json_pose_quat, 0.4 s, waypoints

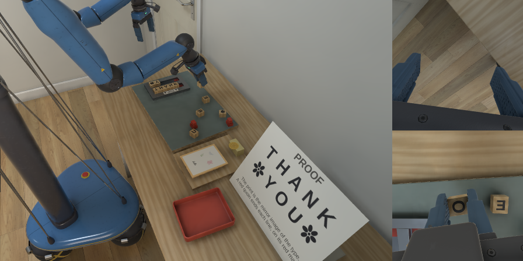R 613 -263 82, 38 -4 -92, -14 -99 -1, 27. L 613 142 159, 9 -4 -100, -93 -35 -7, 94. Camera -132 -1029 817, 49 52 -70, 73 -68 0
{"right": {"position": [0.613, -0.263, 0.082], "rotation": [0.008, 0.978, -0.072, 0.195], "gripper": 0.027}, "left": {"position": [0.613, 0.142, 0.159], "rotation": [0.008, -0.822, 0.568, -0.048], "gripper": 0.094}}

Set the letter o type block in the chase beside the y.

{"right": {"position": [0.567, -0.178, 0.099], "rotation": [-0.024, 0.976, -0.113, 0.185], "gripper": 0.000}, "left": {"position": [0.612, 0.143, 0.159]}}
